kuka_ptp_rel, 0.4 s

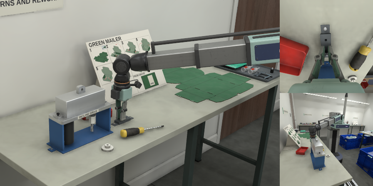R joints 54 79 167 167 0 -79 -54, 508 -629 808, 0 0 -100, 0 100 0, 9. Torso joints 704. Camera 1678 520 1581, -69 -62 -38, -68 73 5

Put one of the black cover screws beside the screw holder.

GRIP(21.7)
